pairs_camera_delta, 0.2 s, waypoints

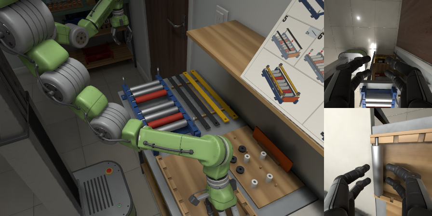R 182 340 702, 19 91 36, -33 -28 90, 36, tips 18 -26 146, 18 26 147, -18 26 147, -18 -26 146. L -224 -387 1353, 4 73 68, 92 -29 26, 33, tips 18 25 147, 18 -25 147, -18 -25 147, -18 25 147. Base. Camera 799, -5 -73 -68

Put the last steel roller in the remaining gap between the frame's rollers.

R: position x=+3 y=+12 z=+5 grip=-1 thumb thumb_x=+0 thumb_y=+0 thumb_z=+0 index index_x=+0 index_y=-1 index_z=+0 middle middle_x=+0 middle_y=-1 middle_z=+0 ring ring_x=+0 ring_y=+1 ring_z=+0 | L: position x=+0 y=+0 z=+0 rotation rx=-0.1 ry=-0.2 rz=+0.2 grip=+1 index index_x=+0 index_y=+0 index_z=+0 middle middle_x=+0 middle_y=+0 middle_z=+0 ring ring_x=+0 ring_y=+0 ring_z=+0 | base forward=+0 left=+0 turn_left=+0.0
